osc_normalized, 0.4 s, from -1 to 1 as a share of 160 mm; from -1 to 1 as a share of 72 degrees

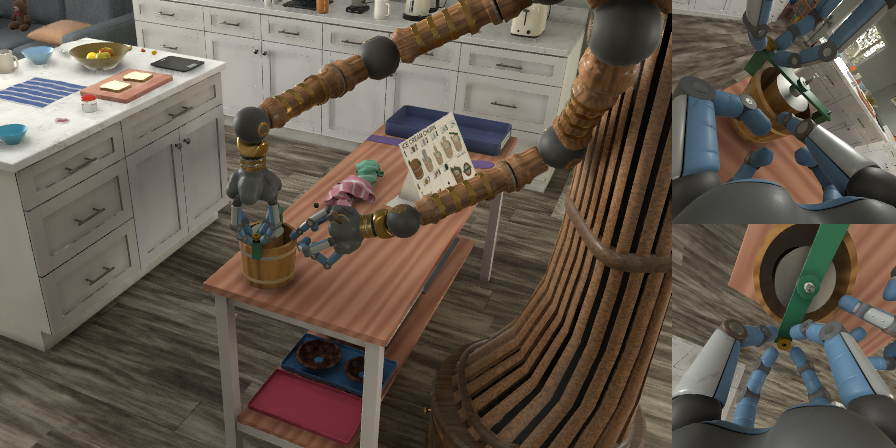R 779 17 828, 0 0 -100, -78 63 0, 32, tips 0 -25 178, 26 0 179, 0 26 179, -26 0 178. L 683 -43 787, 92 -25 -31, 30 -8 95, 15, tips 0 0 179, 34 0 132, 0 -34 132, -34 0 132. Base. Camera 615 1502 1714, -2 -87 -50, -100 1 2

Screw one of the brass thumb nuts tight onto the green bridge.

[0.001, 0.004, -0.004, -0.001, 0.000, 0.580, 0.67, 0.000, 0.000, 0.000, 0.000, 0.000, 0.000, 0.000, 0.000, 0.000, 0.000, 0.000, 0.000, 0.000, 0.000, 0.000, 0.000, 0.000, 0.000, 1.00, 0.000, 0.000, 0.000, 0.000, 0.000, 0.000, 0.000, 0.000, 0.000, 0.000, 0.000, 0.000, 0.000, 0.000, 0.000]
